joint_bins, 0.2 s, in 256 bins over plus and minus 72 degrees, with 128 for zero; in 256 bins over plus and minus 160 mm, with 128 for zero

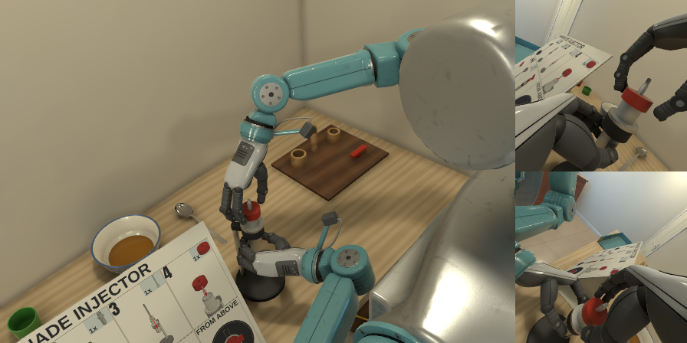R joints 91 24 -94 80 115 -58 -46, 481 -18 232, -2 0 -100, -7 100 0, 46, tips 15 16 124, 24 77 125, 6 77 125. L joints 29 1 -74 89 129 96 -16, 475 -13 143, 89 -31 -33, -33 -94 -1, 25, tips 15 -26 124, 24 -65 126, 6 -65 125. Torso joints 403. Base. Camera -16 375 857, 58 -49 -65, -71 -70 -10

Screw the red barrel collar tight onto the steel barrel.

126 112 133 99 138 96 81 122 128 128 128 128 128 128 128 128 128 128 128 128 129 128 128 128 26 128 128 128 128 128 128 128 128 128 127 128 128 128
